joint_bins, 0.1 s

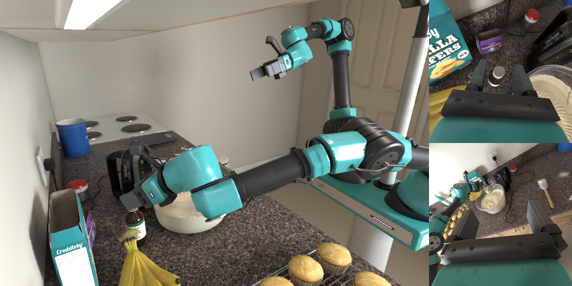R joints -14 -16 122 101 -16 76, 449 -241 380, 95 7 -31, 0 -97 -22, 94. L joints -5 67 43 -143 -29 -69, 962 25 143, 67 -56 -50, -64 -77 1, 49. Camera 991 590 467, -36 -87 -35, -92 39 -2

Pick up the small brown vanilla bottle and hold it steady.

128 128 128 128 128 128 255 128 133 119 124 125 132 133
